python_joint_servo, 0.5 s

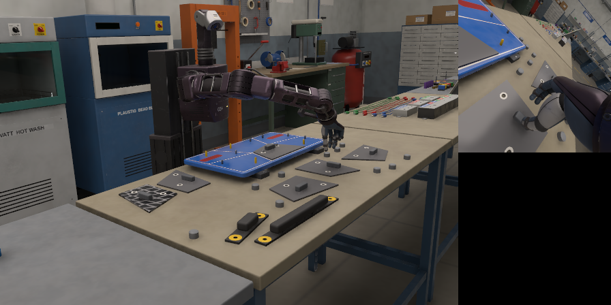R joints 99 31 -115 68 138 -52 -60, 581 -85 78, -1 0 -100, 20 98 0, 34, tips 13 16 105, 20 62 105, 5 63 105, -8 34 56, -18 33 50. Torso joints 627. Base. Camera 914 -1568 468, -43 87 -26, 90 43 -3
arm.servo_j([1.727, 0.537, -2.001, 1.189, 2.405, -0.906, -1.050])
arm.gripper.move(0.034)
arm.move_thumb(0.013, 0.016, 0.105)
arm.move_index(0.020, 0.062, 0.105)
arm.move_middle(0.005, 0.063, 0.105)
arm.move_ring(-0.008, 0.034, 0.056)
arm.move_little(-0.018, 0.033, 0.050)
torso.move(0.627)
base.move(0.000, 0.000, 0.000)

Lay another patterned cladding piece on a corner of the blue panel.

arm.servo_j([1.717, 0.526, -2.013, 1.163, 2.386, -0.854, -0.990])
arm.move_thumb(0.013, 0.015, 0.105)
arm.move_ring(-0.008, 0.034, 0.055)
arm.move_little(-0.017, 0.033, 0.049)
